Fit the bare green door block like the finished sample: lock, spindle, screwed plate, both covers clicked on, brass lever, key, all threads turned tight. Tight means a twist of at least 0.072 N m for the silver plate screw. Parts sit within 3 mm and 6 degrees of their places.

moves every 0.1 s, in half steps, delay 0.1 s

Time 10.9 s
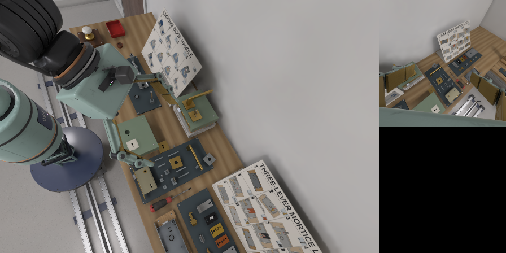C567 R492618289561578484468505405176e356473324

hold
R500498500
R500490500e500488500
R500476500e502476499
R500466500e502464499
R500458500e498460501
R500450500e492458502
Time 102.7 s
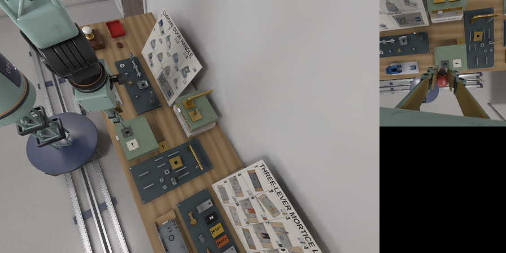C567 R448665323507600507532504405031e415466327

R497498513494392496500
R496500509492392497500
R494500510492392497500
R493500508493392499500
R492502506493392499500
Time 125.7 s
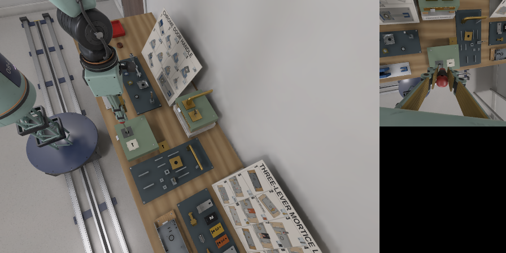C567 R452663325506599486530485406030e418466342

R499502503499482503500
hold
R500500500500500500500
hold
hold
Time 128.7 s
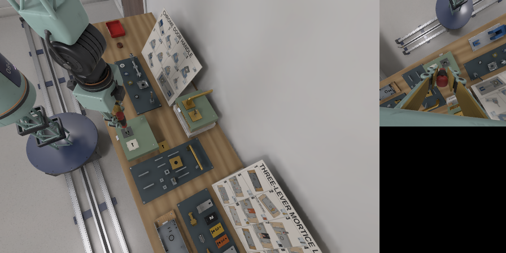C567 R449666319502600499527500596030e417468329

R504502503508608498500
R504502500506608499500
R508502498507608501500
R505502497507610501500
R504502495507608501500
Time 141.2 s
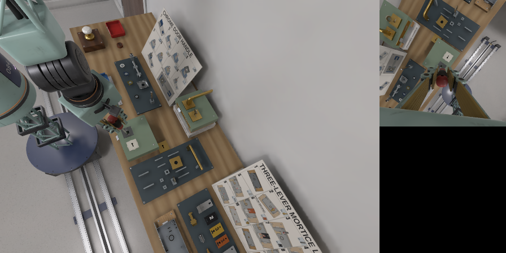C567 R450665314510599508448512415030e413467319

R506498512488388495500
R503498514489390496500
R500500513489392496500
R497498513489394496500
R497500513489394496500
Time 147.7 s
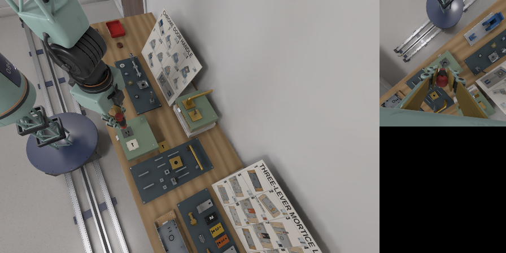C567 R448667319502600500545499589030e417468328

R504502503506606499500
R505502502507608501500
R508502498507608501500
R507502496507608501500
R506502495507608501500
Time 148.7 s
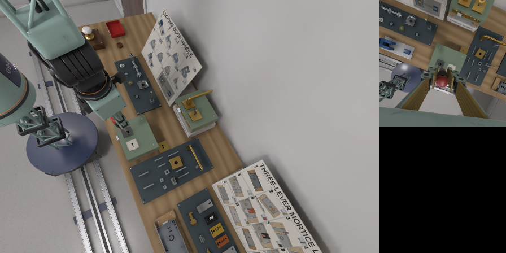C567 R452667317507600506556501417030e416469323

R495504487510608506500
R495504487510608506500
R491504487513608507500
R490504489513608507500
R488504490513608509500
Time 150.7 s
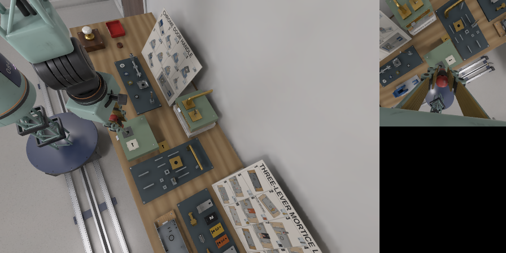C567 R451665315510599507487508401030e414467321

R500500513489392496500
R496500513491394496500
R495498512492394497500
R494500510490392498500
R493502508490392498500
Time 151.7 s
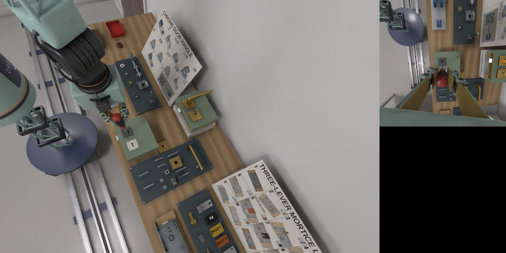C567 R449665320504600502592496538030e416467328

R495500496494392501500
R497500495494392501500
R499500494492394502500
R499500494492396502500
R502500495493396504500
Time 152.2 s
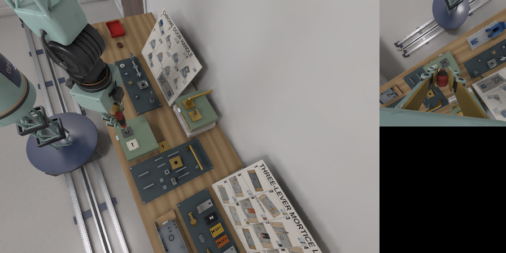C567 R448665319502600499513501599030e416467329

R504498495493402504500
R505500497496440502500
R502504499
R502510499500504500500
R501512502500518500500
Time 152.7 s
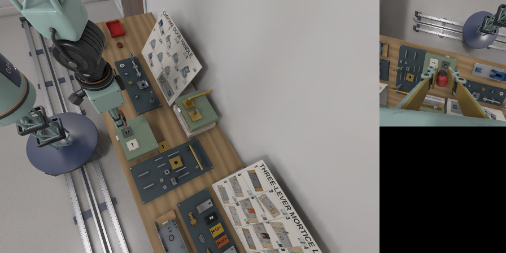C567 R449666318502600496448504585030e417467330

R499508503504554498500
R496504505504590495500
R496504505507608496500
R498504505505612497500
R503504505506610499500
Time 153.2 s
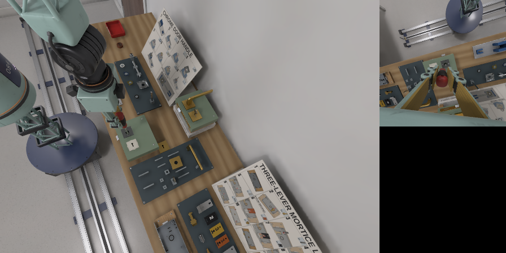C567 R448667319502600498506502600030e418468329

R503504505506614499500
R505504504506612499500
R505504502506610499500
R507502501508610498500
R506502499509612500500
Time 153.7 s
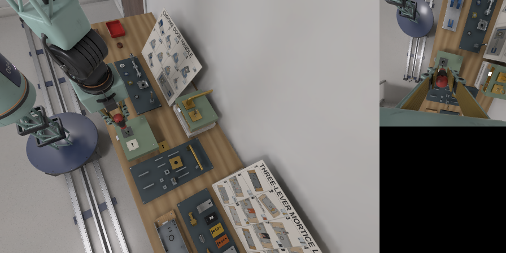C567 R449667320503600502590497544030e418469328

R507502496509612500500
R508502494508612503500
R507504492508614503500
R505504488508616503500
R502504486510616502500
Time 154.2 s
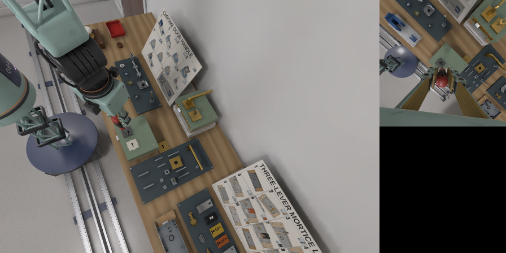C567 R451667319506600505582498443030e417469325

R501504484511616504500
R499504485512616505500
R495504487510608506500
R494504492505570504500
R496504497501528502500
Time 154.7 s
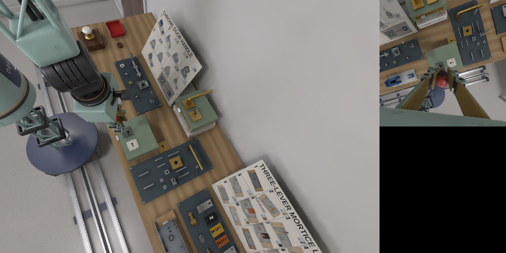C567 R452667315509599508492509401030e415469320

hold
hold
R497474499
R499444494500504500500
R512416471504504494500
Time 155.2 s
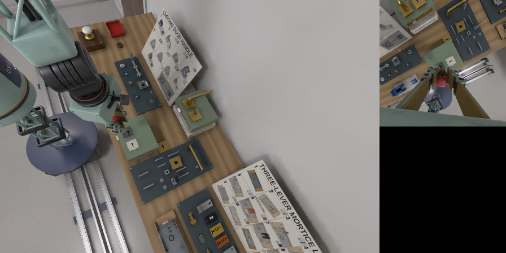C567 R452667314510599507481509402030e415469320

R534426440505498488500
R555464418514494488500
R559492409520490487500
R558510407523488479500
R554520412526486476500
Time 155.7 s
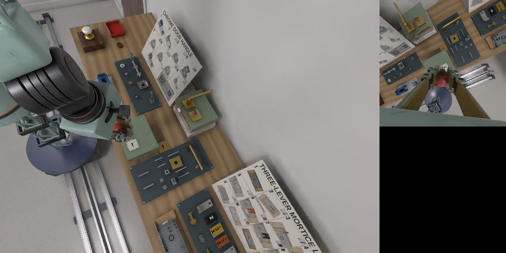C567 R461652299516597517485519403030e404463309

R548526417526484471500
R542534420527484464500
R538540425526486458500
R531542428523490452500
R526544433522492451500
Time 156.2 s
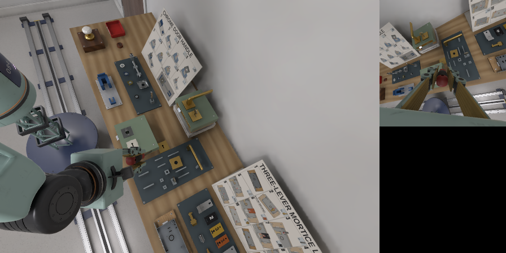C567 R473660277534583544509543410030e404485277

R525546438517496449500
R521548444512500449500
R518550448510502448500
R518552452505504448500
R519556454501506448500
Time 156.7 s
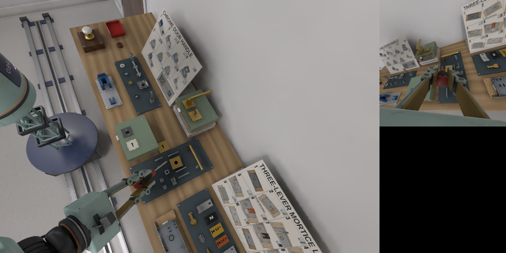C567 R479672262560555558535547419030e401516247

R519556457497510450500
R518562457493512452500
R520566461491514455500
R522568464489514456500
R522574464486514460500
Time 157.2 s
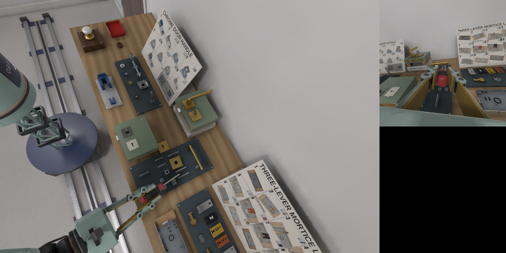C567 R484688251580525554548526416030e399552231

R522584464484516463500
R520590469485516470500
R516592478490512480500
R510584488494510492500
R504564495495508498500
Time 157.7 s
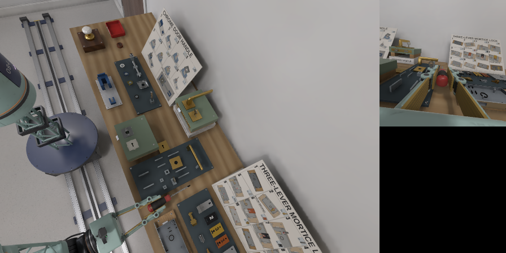C567 R489709243588505547547502412030e399590227

R501542497496506502510
R502522499499502503509
R502508499
hold
R500500500498502501500
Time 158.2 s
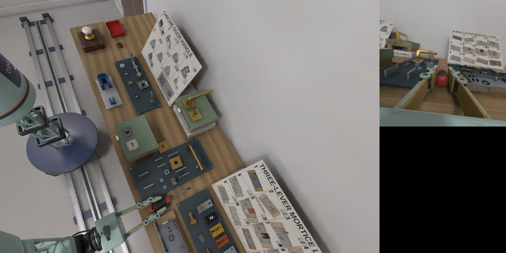C567 R490719242589504545545500410039e399601228

hold
hold
hold
R476484488
R452464482501500502540
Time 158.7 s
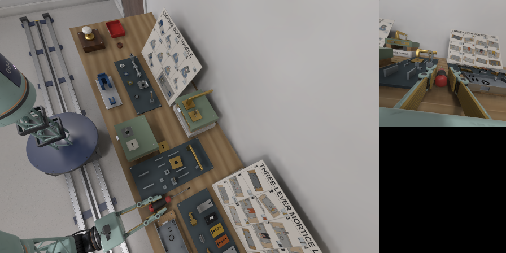C567 R490719242590505544544500410039e399600228

R439442508511494512540
R444432549522486525540
R458434573524476537540
R468444579522466547540
R483452581516458554540
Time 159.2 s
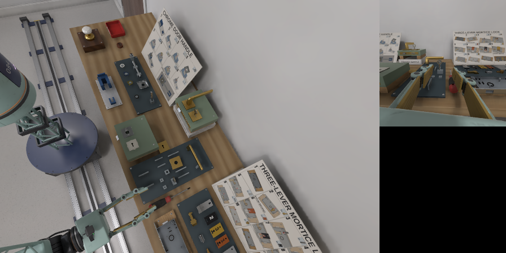C567 R476705249586514550547519414075e394576224

R490460577507456562540
R499468572497458564540
R505476576488464564540
R510484578479468565540
R512494581472472559529
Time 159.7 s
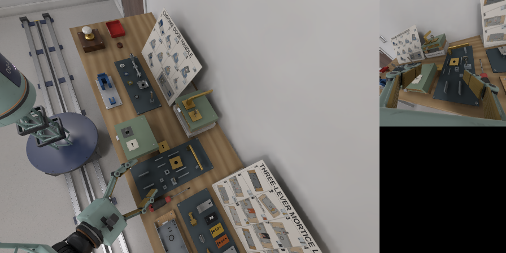C567 R474695270548549573552552432147e408543240

R515500582468476552500
R513506583465478547500
R509512585464482540500
R509518588464484536500
R503526595466484531500
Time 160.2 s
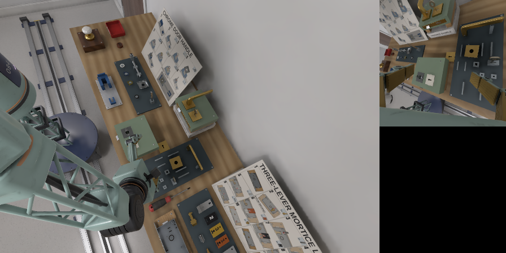C567 R477695293505580560540554426176e430522273

R502536605468484525500
R496546594475486517500
R491550567488490511500
R491540536
R496518511
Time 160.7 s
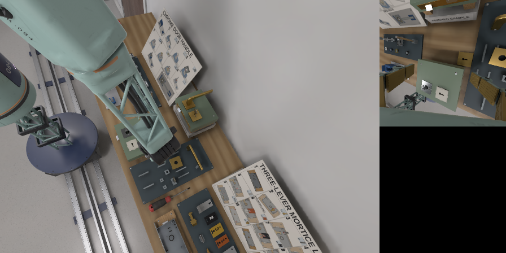C567 R476706317481590539539544419176e447522303

R498502501
hold
R500500500500500500500
R497508504
R494522510
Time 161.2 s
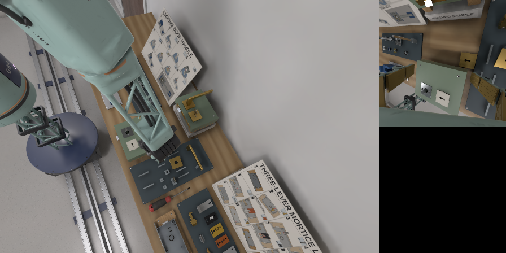C567 R476708318481590539539544419176e448524303

R491532513
R493530513
R502520513
R514510511
R524502512
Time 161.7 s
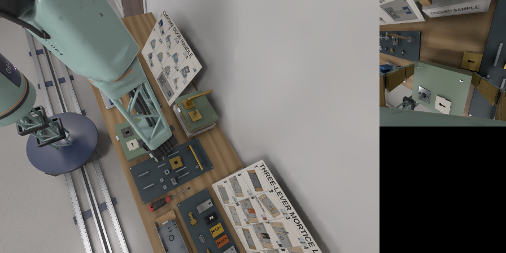C567 R474715321481590540539544419176e451529304

R530500514
R531500518
R531500518
R527500522
R523500528
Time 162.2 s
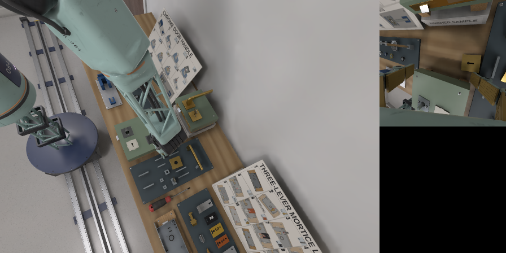C567 R482715325480590539539544419176e453531309

R518500527
R513500520
R509502513
hold
hold
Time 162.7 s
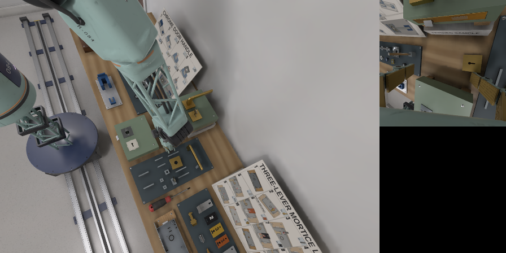C567 R487715331481590539539543419176e455532314

R498496496
R501474484
R504448473500494500460
R506430477495462494460
R506426490489430488460
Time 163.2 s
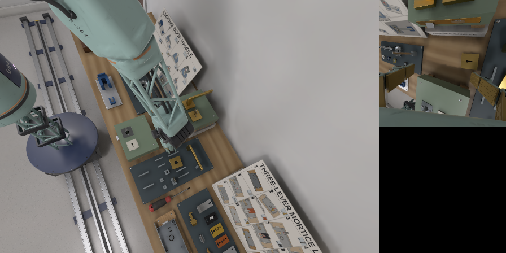C567 R487709328481590539541543420176e453527313

R506436504486408487460
R500450509485400492460
R499464512486398498460
R496468511486396503460
R495470507485396505460
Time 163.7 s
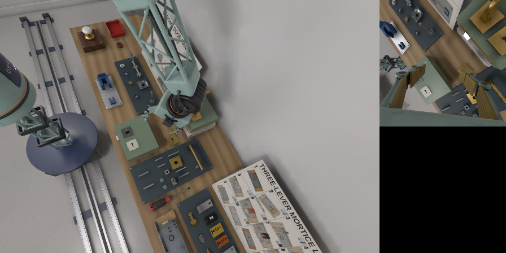C567 R488694328471595510592530474110e452512333

R499472507485396510468
R498474505486398516500
R499476503485398519500
R503478501487398522500
R507480501486400525500
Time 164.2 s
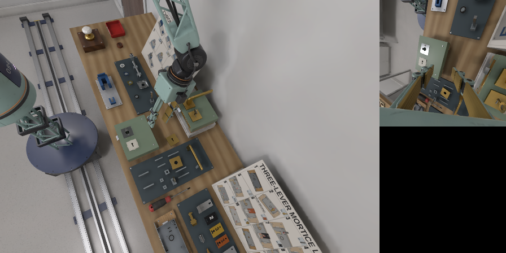C567 R487686329473592471572540557063e451506357

R513492498483402529500
R515504499483402533500
R517514498483402538500
R514520497481404539500
R513522495482406540500
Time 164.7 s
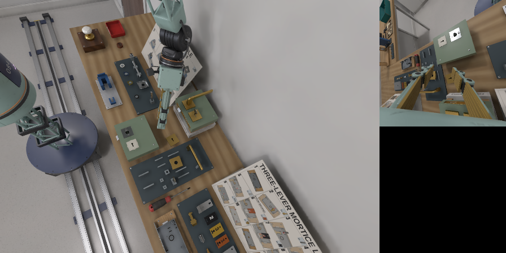C567 R490685329490581442485556582063e452508374

R514526497483408542500
R515528495482408545500
R518530495482408545500
R519534497482410545500
R519538497482410545500
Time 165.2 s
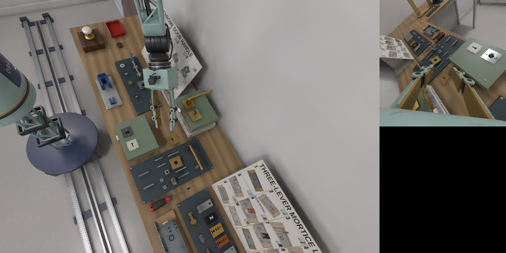C567 R494692327515572432412541525063e455516381

R521550496483410547500
R521560494486414543500
R523566488489440528500
R517562485496468513500
R509540491500486504500
